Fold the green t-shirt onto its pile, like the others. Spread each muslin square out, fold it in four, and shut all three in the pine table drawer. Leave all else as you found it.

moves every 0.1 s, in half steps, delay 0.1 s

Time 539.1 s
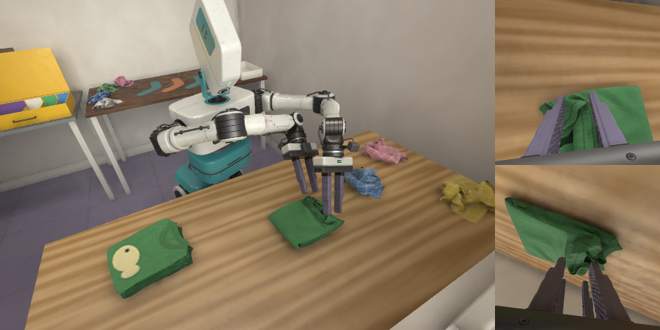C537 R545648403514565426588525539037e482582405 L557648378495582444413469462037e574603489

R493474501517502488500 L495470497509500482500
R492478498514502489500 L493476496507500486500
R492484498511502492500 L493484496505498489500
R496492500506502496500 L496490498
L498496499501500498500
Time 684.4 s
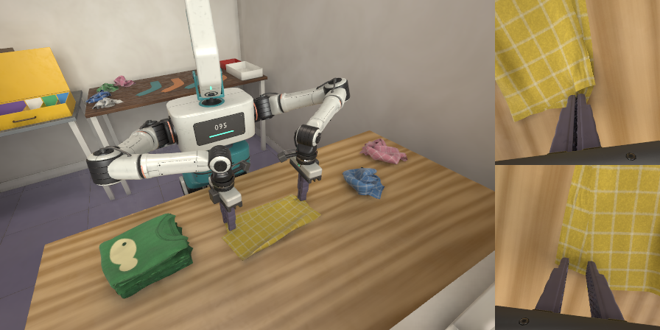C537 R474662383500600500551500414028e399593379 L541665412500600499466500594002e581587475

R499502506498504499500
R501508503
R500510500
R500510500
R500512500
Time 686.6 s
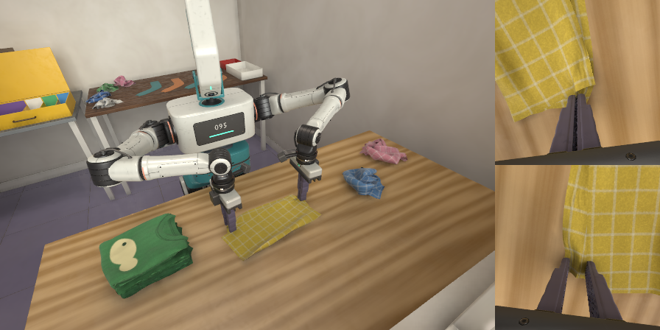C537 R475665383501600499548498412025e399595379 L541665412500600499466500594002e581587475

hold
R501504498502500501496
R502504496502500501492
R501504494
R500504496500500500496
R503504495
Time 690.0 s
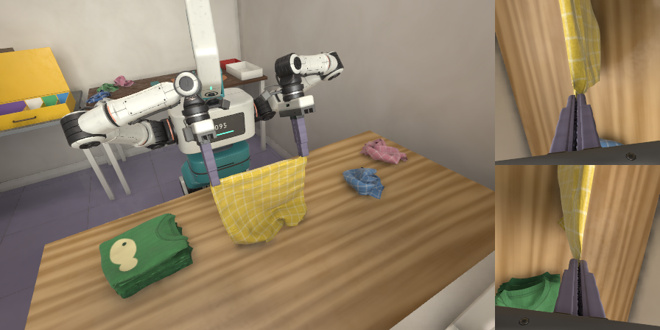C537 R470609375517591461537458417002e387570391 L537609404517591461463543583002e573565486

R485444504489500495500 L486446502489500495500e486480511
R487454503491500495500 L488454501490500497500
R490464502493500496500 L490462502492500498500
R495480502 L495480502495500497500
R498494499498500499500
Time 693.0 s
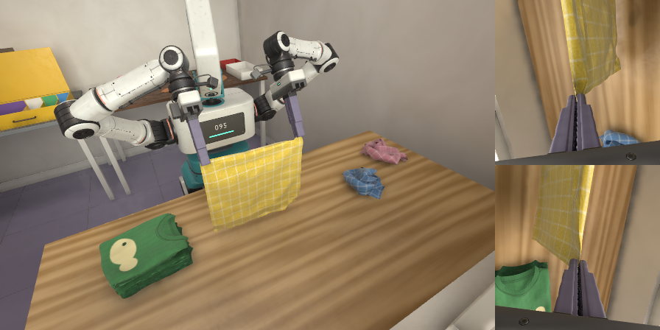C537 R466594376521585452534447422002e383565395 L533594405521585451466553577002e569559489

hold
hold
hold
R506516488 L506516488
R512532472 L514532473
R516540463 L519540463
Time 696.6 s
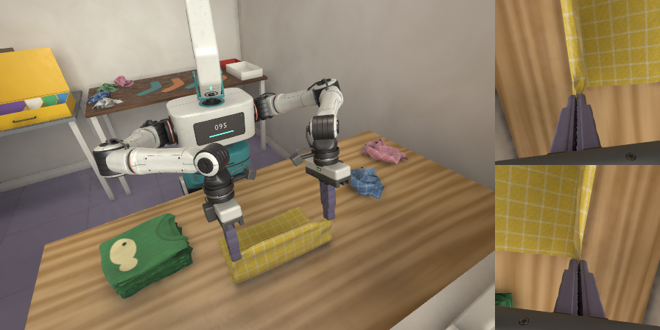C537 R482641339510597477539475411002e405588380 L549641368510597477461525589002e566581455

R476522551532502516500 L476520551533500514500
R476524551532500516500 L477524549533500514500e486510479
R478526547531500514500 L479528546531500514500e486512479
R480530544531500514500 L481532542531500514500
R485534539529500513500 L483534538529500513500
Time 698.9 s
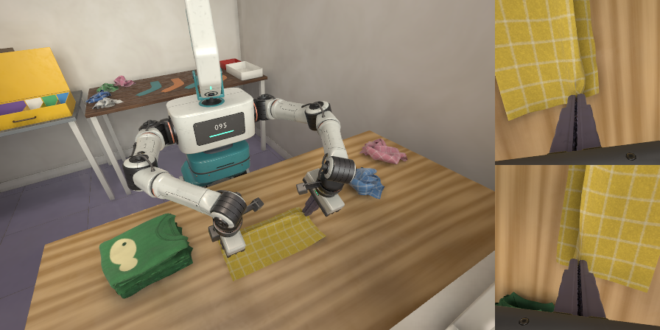C537 R472660361484592536537539416002e421600380 L540659389484592535462461584002e556596440

R500514500500500500500 L500514500501502498500
R499516497493500496500 L501516498491502495500
R499510497486500493500 L501512498485500495500
R502506501483500494500 L500508500483498494500
R501504503483500494500 L499504502484500492500
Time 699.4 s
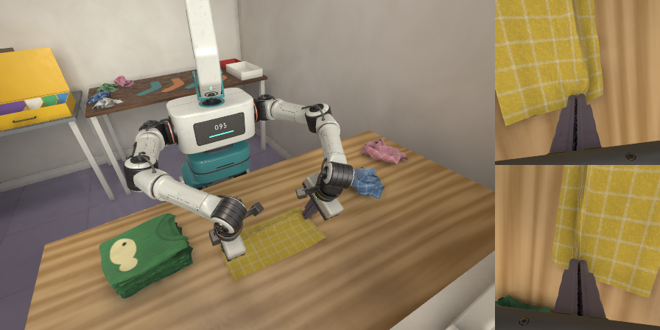C537 R472663361485593534537537415002e419600379 L540663389485593533463464585002e557597441

R498504504484500492500 L499502502483500494500
R497504501482500491500 L499502502483500494500
R499502502484500492500 L499502502483500494500
R499502502486500493500 L501504503484500492500
R499502502486500493500 L501502503484500492500
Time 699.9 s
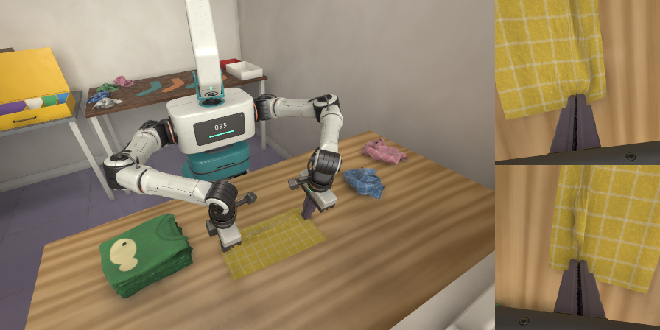C537 R472664362492598518540519410002e408597378 L539664390492598518461481590002e566592450

R497502501485500495500 L499502502485500495500e517484524
R499502502485500495500 L499502502485500495500
R500502500486500493500 L499502502486500493500
R500502500488500494500 L499502502488500494500
R499500502493500496500
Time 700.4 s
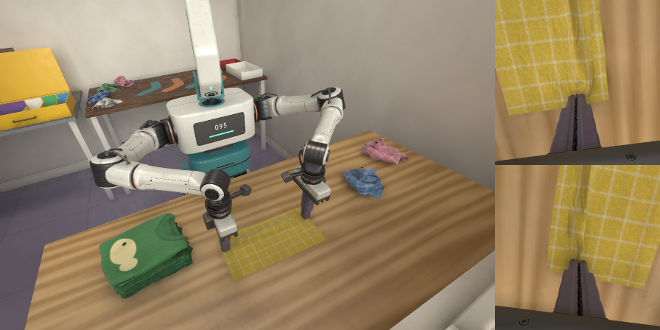C537 R472665362498600503540504409002e400595379 L539665390499600503460497592002e571589456

hold
hold
hold
R498502504500500500511 L498502504498500499511
R495504509498500499519 L497502510498500499519
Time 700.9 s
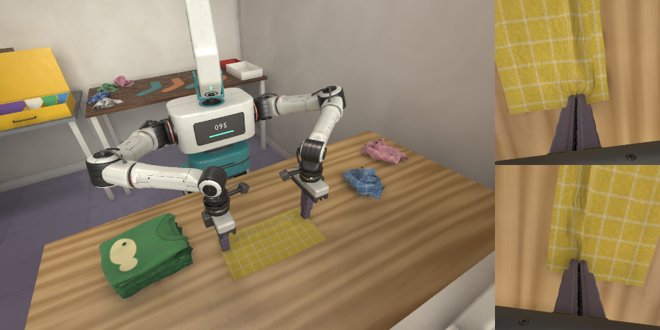C537 R471665362500600500540500408002e398595379 L539665390500600500460500592002e571588458

R495502511 L496502512
R495502509500500500527 L495502509500500500524
R496502507 L496502507
R495502509500500500513 L495502509500500500508
R495502509 L497502510
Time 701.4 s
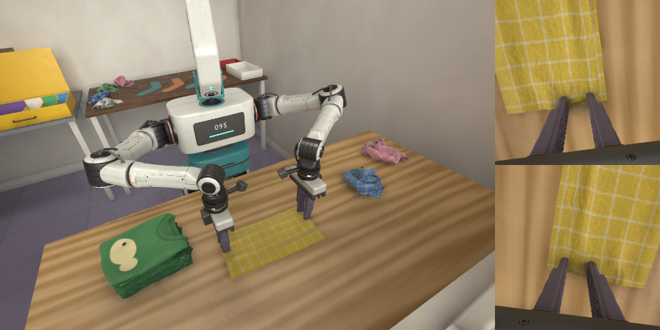C537 R470665365500600499540499408029e396595379 L538665393500600499460501592029e572588459

R496500507502500501503 L498500508500500500503
R499496506 L497496505
R500488504 L498488504
R499474502 L499474502
R499464502 L499464502
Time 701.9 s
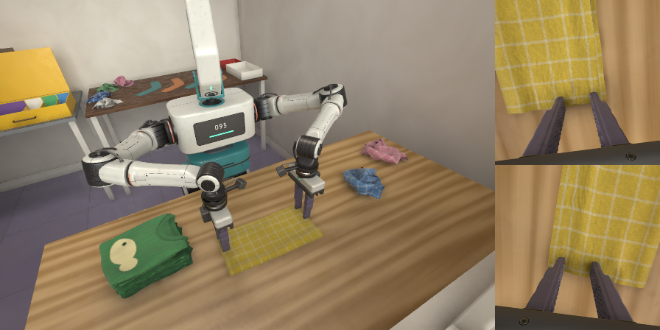C537 R470664366500600500540500408040e396594379 L537664395500600499460501592040e573587461

R500454500 L500454500
R500450500 L500450500
R500466500 L498468499
L498488499
hold
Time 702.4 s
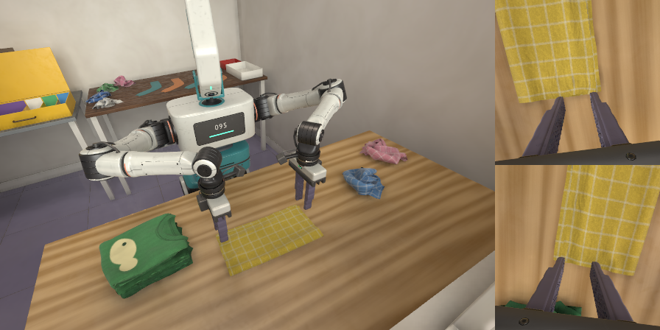C537 R469653367500600500540500408040e396590380 L537653395500600499460501592040e572583462

hold
R497496501498498499500 L504500500500490500503
R492494503499496497500 L508498497500478500504
R490490502502496496500 L508496497500474500500
R488490501502496496500 L508496497500474500500e496490503
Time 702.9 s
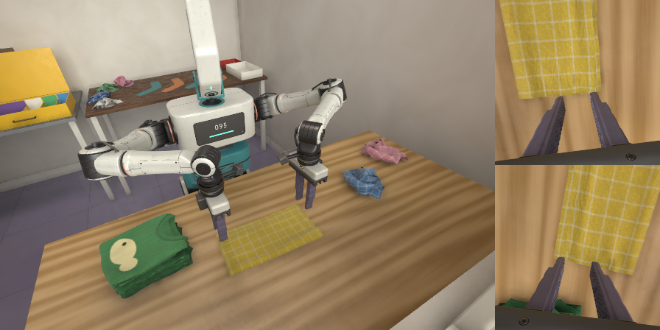C537 R469652367501600499542499409040e394590380 L538653395500600499453501588044e572583462

R488490501502496496500 L510496498500472500500
R487488503502496496500 L510494498500472500503
R487488503500496496500 L513494497500470500500
R487488503500496496500 L513494497500468500503
R486488502502494496500 L513494497500468500500
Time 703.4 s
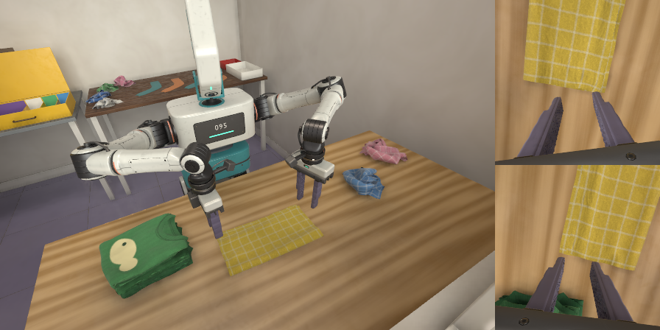C537 R465649367505600501545499411040e389590381 L541651394500600499431501572047e572581463

R486488502502494496500 L513496497500466500500
R486488502502496496500 L513494497500464500500
R485486504502496496497 L511492496500466500504
R485486504502494496500 L511494496500466500500
R485486504503494495500 L513494496500464500503
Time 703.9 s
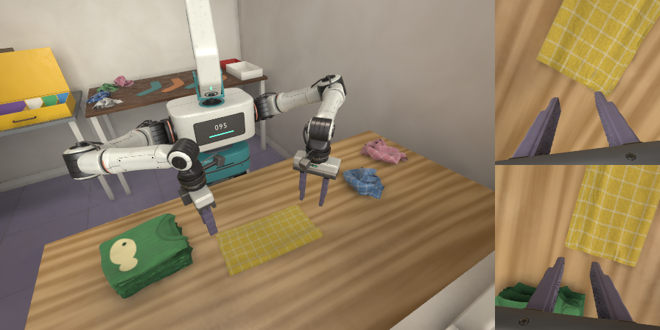C537 R462646368508600502549498413040e383590382 L544650393500600499411500546053e572580463

R485486504503494495500 L513494496500462500500e496488503
R483486503500494496500 L513494497500462500500
R483486503500494496500 L513494497500464500500
R485486504503496495500 L514494498500464500504
R486486502503496495500 L513494496500464500500
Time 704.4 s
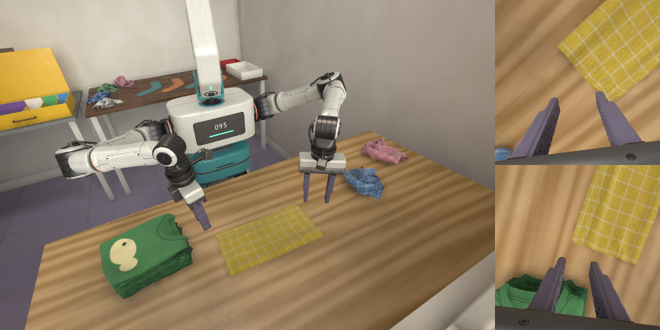C537 R457642369513599504554496416037e377591384 L548648392500600500401500513056e571578464

R486486502502494496500 L513494496500464500500
R485486504502494496500 L513494497500464500500
R485486504502494496500 L513494497500464500505
R486488502500494496500 L513494497500464500500
R486488502500496496497 L511494496500466500500
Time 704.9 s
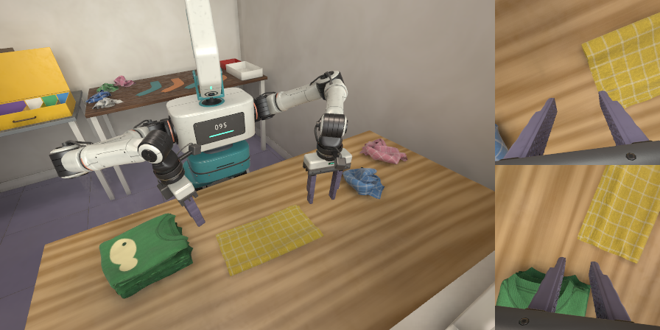C537 R453638370517598506558495419037e372591386 L551646391500600500402500478065e571577464

R486488502502496496497 L511494496500468500500
R486488502502494496497 L511494496500468500503
R487488503502494496500 L511494496500470500500e493490501
R489488504502496496500 L511494496500472500500
R487488503502496496500 L510494498500472500500
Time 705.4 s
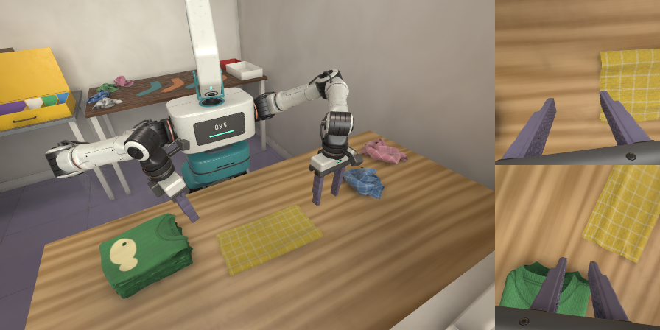C537 R449635370521597508562493422034e368592388 L554645390500600500414500449068e570576464

R487490503502496496500 L510496498501472498503
R490492502502496496500 L508496497500474500500
R490492502 L508496497500478500500
R495494502501498498500 L505498498500488500500
L500500500500496500500
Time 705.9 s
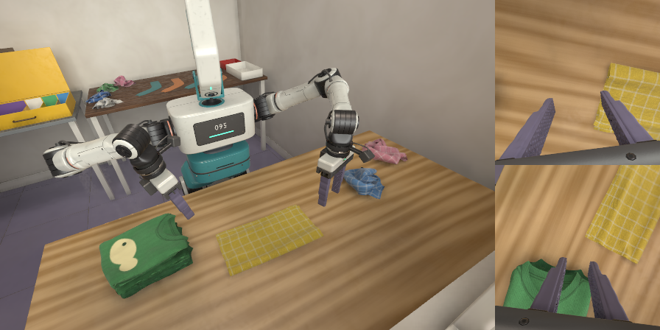C537 R446632371524597510564492423034e365593389 L557644390500600500429500429071e569575464

R500500500500500500500 L500500500
hold
B500500499
B500500491
B500500477
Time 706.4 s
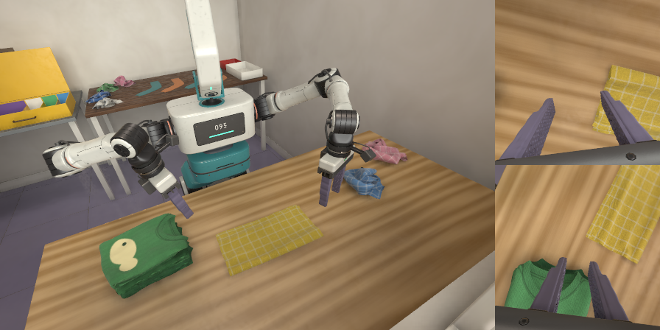C537 R446632371524597510564492424034e364593390 L557643389500600500430500428071e569575464

R498502499 L498500499 B500500460
L496500498 B500500447
B500500438
R497500501 L498500499 B500500433
B500500433
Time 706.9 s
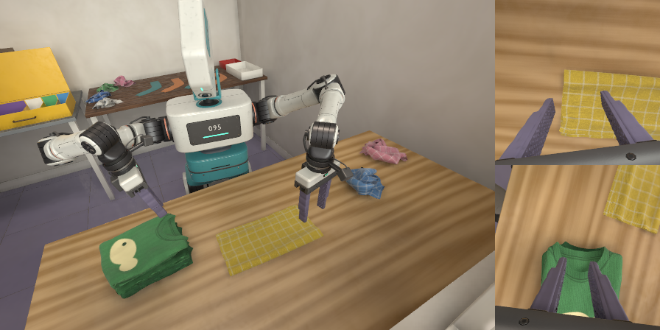C537 R424632374525597506549492413034e349593405 L536643372500600500418500442071e563575446

B500500438
B500500447
B500500460
R503500499 L502500501 B500500476
hold
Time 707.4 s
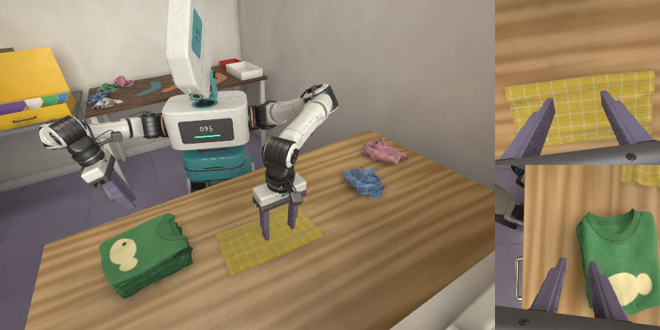C537 R401632382526596500531492405034e333593430 L511643358500600500408500460071e551575423

R503500499 L504500500
R503500499
hold
hold
hold
R490502506499500497500
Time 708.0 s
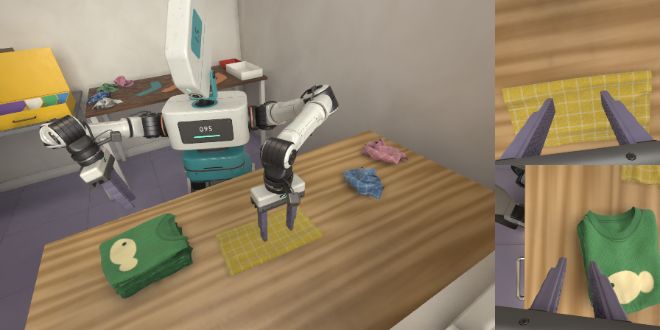C537 R401632382526597500530492405034e333593431 L511643358500600500408500460071e550575422

R478504513500498496500
R468504520498498495500
R462506521498496495500
R459510524499496493500
R456514525500496491500
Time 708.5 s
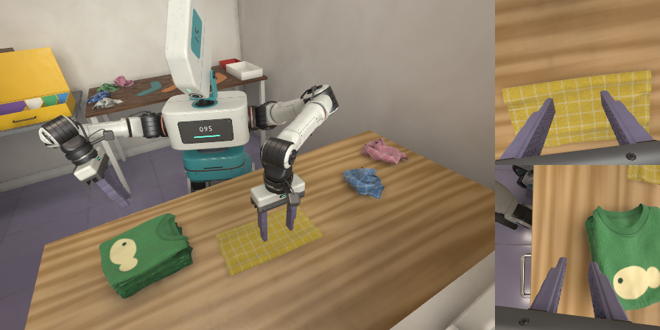C537 R395633386530595500532490406034e327596437 L511643358500600500408500460071e550575422

R452516527498496490500
R449520530498496490500
R448524532498496490500
R447528534498494490500
R446528536498494490500
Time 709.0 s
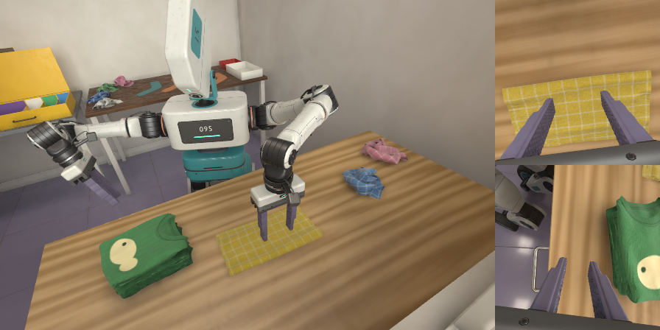C537 R382638394539592499534485407034e319604454 L511643357500600500408500460071e550575422

R446532536498496490500
R443536536498496490500
R441540537498496490500
R443546538497498492500
R446550536497498492500
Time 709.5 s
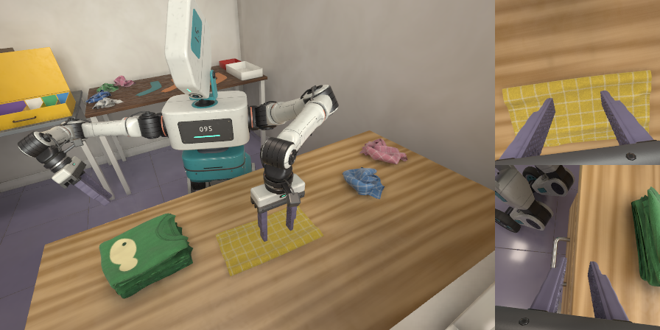C537 R366647404548588499536479409034e315610474 L511643357500600500408500460071e550575422

R456550529497496492500e505516552
R469550522497498492500
R485550512498498495500
R500550504499498497500
R515548501
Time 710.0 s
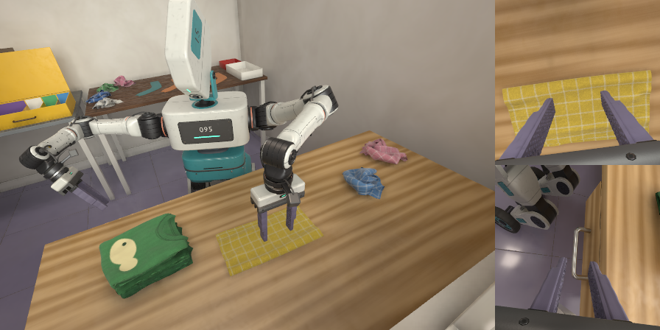C537 R356661411555584497536473411034e316614487 L511643358500600500408500460071e550575422

R527544500
R530538497
R529532497
R516520499
R506506501
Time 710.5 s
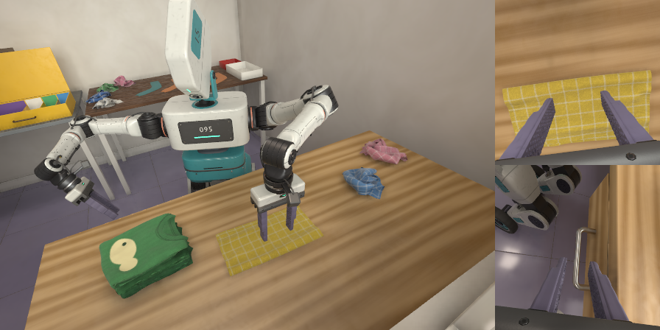C537 R363672411555583498537473411034e316613487 L511643357500600500408500460071e550575422

hold
hold
R507512499500500500497
R514526498
R521538497
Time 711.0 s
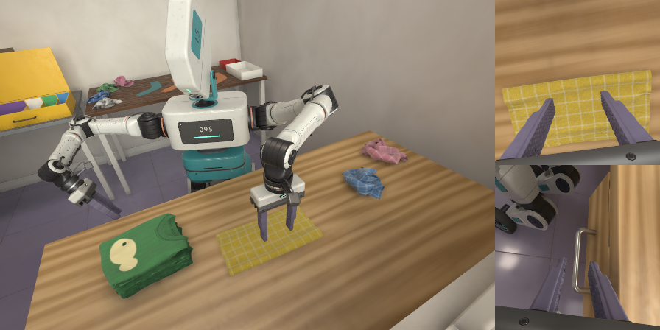C537 R364674411555584497536473411034e316613487 L511643358500600500408500460071e550575422

R526542497
R528546498
R526544497
R523538498
R516530499
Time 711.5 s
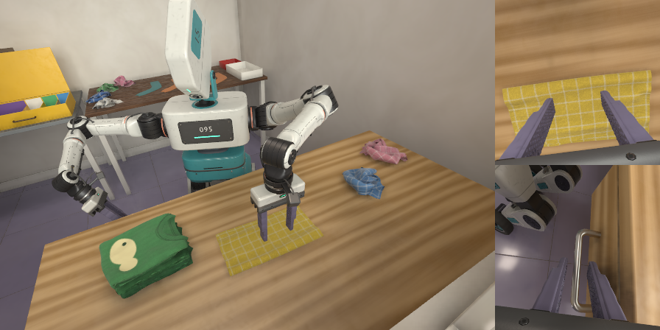C537 R371686410555583498537473411031e315613482 L511643357500600500408500460071e550575422

R509518500
hold
R500500500
R500500500500502500469
hold
